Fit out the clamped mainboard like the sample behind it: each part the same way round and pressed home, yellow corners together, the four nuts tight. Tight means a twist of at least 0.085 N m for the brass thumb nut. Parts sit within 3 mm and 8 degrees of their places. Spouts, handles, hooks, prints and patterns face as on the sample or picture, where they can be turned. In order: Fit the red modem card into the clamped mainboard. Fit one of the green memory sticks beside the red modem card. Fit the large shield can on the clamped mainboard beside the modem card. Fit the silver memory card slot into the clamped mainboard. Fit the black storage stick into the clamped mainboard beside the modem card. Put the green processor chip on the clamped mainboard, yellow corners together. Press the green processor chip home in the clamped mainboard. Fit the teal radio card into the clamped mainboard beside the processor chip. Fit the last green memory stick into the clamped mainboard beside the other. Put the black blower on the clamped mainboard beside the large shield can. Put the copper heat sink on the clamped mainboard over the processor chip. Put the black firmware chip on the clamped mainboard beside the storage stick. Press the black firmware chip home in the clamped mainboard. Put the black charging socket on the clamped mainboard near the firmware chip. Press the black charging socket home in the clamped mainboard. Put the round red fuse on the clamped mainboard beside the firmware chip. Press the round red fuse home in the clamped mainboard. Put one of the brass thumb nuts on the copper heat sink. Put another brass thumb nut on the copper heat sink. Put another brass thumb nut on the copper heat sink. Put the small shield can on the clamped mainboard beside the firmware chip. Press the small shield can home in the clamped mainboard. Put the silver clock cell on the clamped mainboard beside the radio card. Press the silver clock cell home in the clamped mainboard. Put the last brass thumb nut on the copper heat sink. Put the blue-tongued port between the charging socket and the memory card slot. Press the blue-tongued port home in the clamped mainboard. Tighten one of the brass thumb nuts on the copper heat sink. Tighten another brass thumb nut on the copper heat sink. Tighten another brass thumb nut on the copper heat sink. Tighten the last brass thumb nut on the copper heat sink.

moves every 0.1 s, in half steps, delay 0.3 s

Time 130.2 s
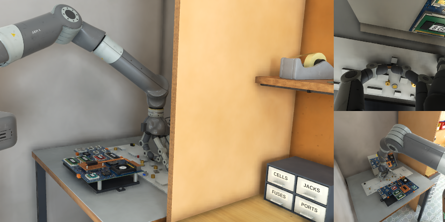C510 R491607566498600501568502427007t500484658i530621660m500514660r470621660e416485531

R482452495501450498500m500498499
R464446489500420500500
R449454486500404500500
R440468485499398497500
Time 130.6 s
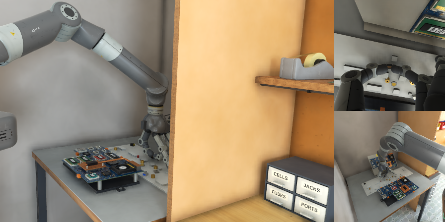C510 R491604566499600502573502431007t500484658i530619662m500514660r470618662e415482531

R438478486498396499500e479440467
R435484486498396499500
R438490486498396499500
R439492484497398501500
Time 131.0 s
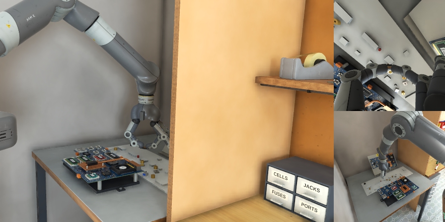C510 R481594563500600501600500493007t500484658i530618662m500514660r470618662e412466523

R436494485497398501500
R438496486497398501500
R436498485497398501500
R434500484497398501500
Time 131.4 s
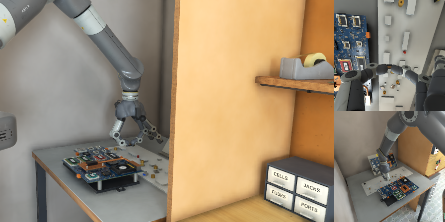C510 R467591560500600500574500567007t500484658i530618662m500514660r470618662e409455515

R430500483497398501500
R430500483497402501500
R438500486497418501500
R452500490497440501500
